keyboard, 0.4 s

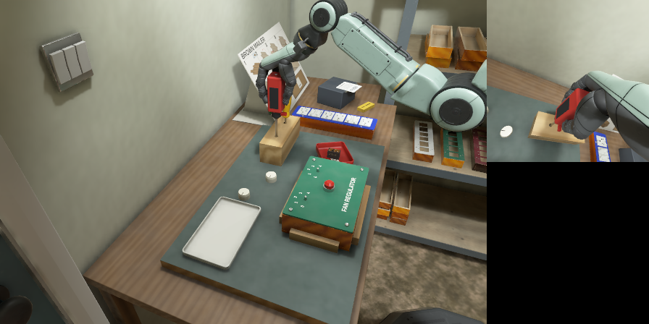R 66 426 865, -5 100 -7, -77 1 64, 33, tips 8 28 147, 31 78 149, 11 83 149, -13 52 68. Base. Camera 649, -3 60 80, 100 6 0

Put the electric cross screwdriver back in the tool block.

> f35 w1 x15
